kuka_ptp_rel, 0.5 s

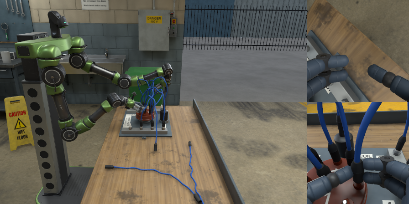R joints -16 1 129 -147 66 -102, 596 -37 132, 91 9 -42, 11 -99 4, 11, tips 0 -14 130, 12 14 128, -12 14 130. L joints 3 57 55 155 107 16, 679 311 123, -53 5 -84, 70 59 -41, 26, tips 0 22 130, 12 -21 130, -12 -21 130. Torso joints 494. Base. Camera 672 -1486 750, -1 93 -36, 100 2 1

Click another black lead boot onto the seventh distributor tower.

R: PTP_REL {A1 -0.01, A2 -0.45, A3 -0.42, A4 0.20, A5 -0.73, A6 -0.52}
R: GRIP(0.0)
R: SET_thumb({thumb_x 0.0, thumb_y 5.2, thumb_z -5.2})
R: SET_index({index_x 0.0, index_y -3.9, index_z -3.0})
R: SET_middle({middle_x 0.0, middle_y -4.3, middle_z -4.5})
L: PTP_REL {A1 0.00, A2 -0.01, A3 0.05, A4 -0.01, A5 0.03, A6 -0.01}
L: GRIP(25.8)
